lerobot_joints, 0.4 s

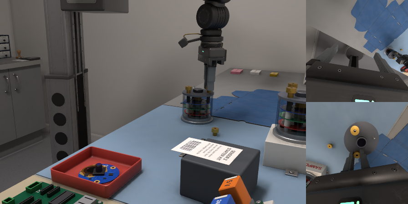R joints 81 43 -101 90 -72 -7 118, 524 -345 937, 0 0 -100, -32 95 0, 18. L joints 121 -4 -126 56 -77 46 145, 626 91 1248, 0 0 -100, 0 -100 0, 110. Torso joints 864. Base. Camera 515 -1281 1130, -17 95 -26, 98 18 1
{"right_j1.pos": 80.6, "right_j2.pos": 43.1, "right_j3.pos": -101.1, "right_j4.pos": 90.2, "right_j5.pos": -72.4, "right_j6.pos": -7.0, "right_j7.pos": 118.0, "right_grip.pos": 16, "left_j1.pos": 120.5, "left_j2.pos": -3.6, "left_j3.pos": -125.8, "left_j4.pos": 56.2, "left_j5.pos": -77.0, "left_j6.pos": 45.8, "left_j7.pos": 145.1, "left_grip.pos": 100, "t1.pos": 864.3, "forward.pos": 0.0, "left.pos": 0.0, "turn_left.pos": 0.0}

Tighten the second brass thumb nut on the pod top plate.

{"right_j1.pos": 79.8, "right_j2.pos": 43.1, "right_j3.pos": -99.8, "right_j4.pos": 89.9, "right_j5.pos": -73.1, "right_j6.pos": -7.4, "right_j7.pos": 149.2, "right_grip.pos": 12, "left_j1.pos": 120.5, "left_j2.pos": -3.7, "left_j3.pos": -125.8, "left_j4.pos": 56.1, "left_j5.pos": -77.0, "left_j6.pos": 45.8, "left_j7.pos": 145.2, "left_grip.pos": 100, "t1.pos": 865.1, "forward.pos": 0.0, "left.pos": 0.0, "turn_left.pos": 0.0}
